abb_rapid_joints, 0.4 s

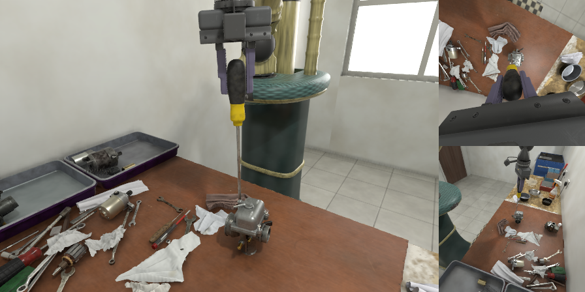R joints -46 37 -34 86 24 64 154, 542 238 345, -1 3 -100, -56 83 3, 33. Torso joints 724. Camera 924 500 437, -71 -57 -41, -61 79 -3
MoveAbsJ [-46.5,37.2,-33.7,85.6,24.1,64.2,153.6], vmax, fine, tool0;
g_MoveTo 33.1;
Set_torso [723.7];

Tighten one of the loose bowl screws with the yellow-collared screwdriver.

MoveAbsJ [-44.5,36.4,-30.6,84.9,21.6,64.3,142.4], vmax, fine, tool0;
g_MoveTo 23.5;
